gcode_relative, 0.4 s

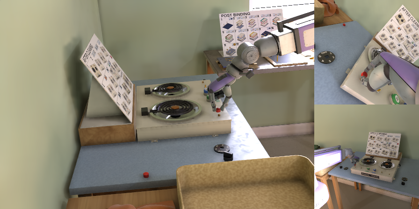R 655 126 96, 0 1 -100, 99 13 0, 0, tips 16 36 121, 16 64 122, 7 33 70, -8 29 64, -17 31 56. Base. Camera 732 1395 662, 11 -91 -39, -99 -9 -8

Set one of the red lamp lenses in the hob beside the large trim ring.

G91 G1 X-1.2 Y-4.4 Z-4.3
